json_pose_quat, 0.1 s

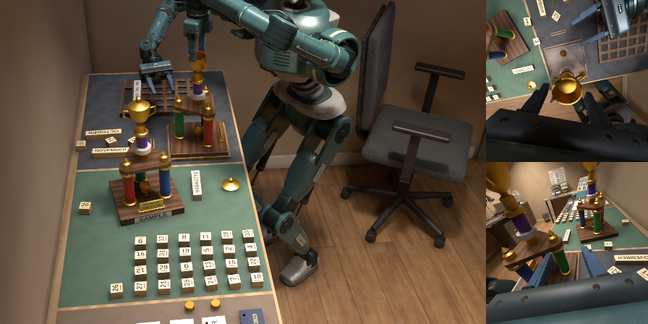R 436 -178 172, 31 91 -27, 95 -32 -1, 54. L 377 -62 347, 0 0 -100, -84 -54 0, 68. Base. Camera 1368 1315 1202, -52 -60 -60, -77 63 4
{"right": {"position": [0.436, -0.178, 0.172], "rotation": [0.355, -0.648, -0.463, -0.490], "gripper": 0.054}, "left": {"position": [0.377, -0.062, 0.347], "rotation": [0.001, 0.877, -0.481, -0.001], "gripper": 0.068}, "base": [0.000, 0.000, 0.000]}

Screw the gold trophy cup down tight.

{"left": {"position": [0.377, -0.062, 0.345], "rotation": [0.001, 0.746, -0.665, -0.001]}}
